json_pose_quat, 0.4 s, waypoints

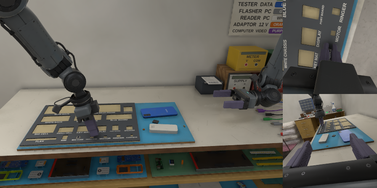R 86 -205 115, 37 93 0, 93 -37 0, 94. L 193 302 41, -9 -23 -97, -93 37 0, 9. Base. Camera -499 472 499, 81 -42 -40, -46 -89 1
{"right": {"position": [0.086, -0.205, 0.115], "rotation": [0.395, -0.586, -0.396, -0.586], "gripper": 0.094}, "left": {"position": [0.193, 0.302, 0.041], "rotation": [0.102, 0.557, -0.821, 0.072], "gripper": 0.009}, "base": [0.000, 0.000, 0.000]}

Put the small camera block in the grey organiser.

{"right": {"position": [0.086, -0.206, 0.115]}, "left": {"position": [0.192, 0.305, 0.036], "gripper": 0.007}}
